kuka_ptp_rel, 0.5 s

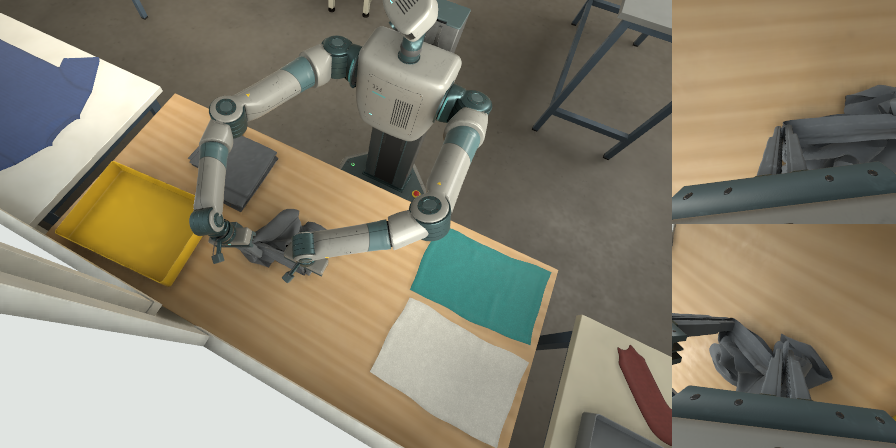R joints 94 25 -97 56 115 -84 7, 751 -172 885, -13 31 -94, 36 -87 -33, 7. L joints 99 8 -110 67 107 -74 59, 712 -2 845, 0 -5 -100, 4 -100 5, 7. Torso joints 606. Base. Camera 939 214 1986, -34 -17 -92, -48 88 1

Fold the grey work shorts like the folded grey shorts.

R: PTP_REL {A1 6.14, A2 4.47, A3 -1.89, A4 18.12, A5 -2.01, A6 4.09, A7 23.27}
R: GRIP(5.3)
L: PTP_REL {A1 4.92, A2 9.06, A3 3.03, A4 11.92, A5 1.94, A6 0.34, A7 1.32}
L: GRIP(2.2)
